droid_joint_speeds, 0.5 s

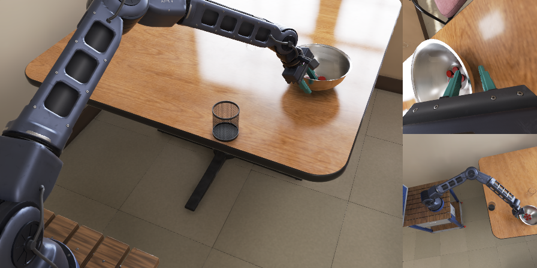R joints -10 70 -49 72 43 29 -114, 1071 -415 810, 32 -45 -84, -90 12 -41, 40. Camera -33 -569 1633, 64 32 -70, 43 -90 -3

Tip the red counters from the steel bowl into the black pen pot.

[0.01, 0.02, 0.00, -0.02, 0.02, -0.01, -0.01, 1.00]
